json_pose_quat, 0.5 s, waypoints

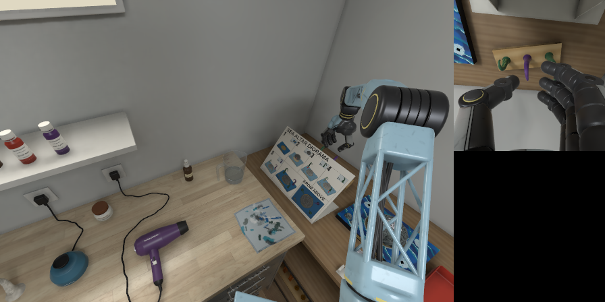R 918 -145 238, 9 -10 -99, 73 69 -1, 33, tips 0 -29 176, 30 27 178, 0 27 178, -30 27 178. Base. Camera 22 223 896, 73 17 -66, 23 -97 0
{"arm": {"position": [0.918, -0.145, 0.238], "rotation": [0.060, 0.395, 0.916, -0.030], "gripper": 0.033, "thumb": [0.000, -0.029, 0.176], "index": [0.030, 0.027, 0.178], "middle": [0.000, 0.027, 0.178], "ring": [-0.030, 0.027, 0.178]}, "base": [0.000, 0.000, 0.000]}

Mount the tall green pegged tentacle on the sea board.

{"arm": {"position": [0.984, -0.107, 0.186], "rotation": [0.076, 0.390, 0.917, -0.036], "thumb": [0.000, -0.029, 0.175], "index": [0.030, 0.028, 0.178], "middle": [0.000, 0.027, 0.179], "ring": [-0.030, 0.028, 0.178]}}
